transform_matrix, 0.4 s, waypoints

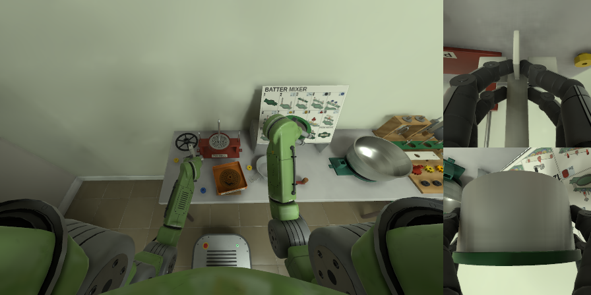R 532 -306 328, 55 -54 -64, 70 72 0, 112, tips 19 -66 149, 18 62 148, -18 68 146, -18 -71 145. L 544 157 68, 66 11 -74, -16 99 0, 0, tips 18 7 146, 18 -8 146, -18 -16 146, -18 18 146. Base. Head 0 55. Camera 106 -1 813, 58 0 -82, 0 -100 0
right matrix: -0.462 0.698 0.547 0.532 0.446 0.716 -0.536 -0.306 -0.766 -0.004 -0.643 0.328; gripper: 0.112; thumb: 0.019 -0.066 0.149; index: 0.018 0.062 0.148; middle: -0.018 0.068 0.146; ring: -0.018 -0.071 0.145
left matrix: -0.736 -0.159 0.659 0.544 -0.117 0.987 0.107 0.157 -0.667 0.002 -0.745 0.068; gripper: 0.000; thumb: 0.018 0.007 0.146; index: 0.018 -0.008 0.146; middle: -0.018 -0.016 0.146; ring: -0.018 0.018 0.146
base: 0.000 0.000 0.000
head: -0.005 0.955

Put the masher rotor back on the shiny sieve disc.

right matrix: -0.468 0.692 0.549 0.531 0.447 0.722 -0.528 -0.306 -0.762 -0.001 -0.647 0.329; gripper: 0.098; thumb: 0.017 -0.028 0.151; index: 0.019 0.005 0.142; middle: -0.017 0.043 0.152; ring: -0.017 -0.044 0.150
left matrix: -0.735 -0.159 0.660 0.538 -0.117 0.987 0.107 0.142 -0.668 0.002 -0.744 0.120; thumb: 0.018 -0.011 0.135; index: 0.018 0.018 0.130; middle: -0.018 0.011 0.133; ring: -0.018 -0.009 0.133
head: -0.003 0.955
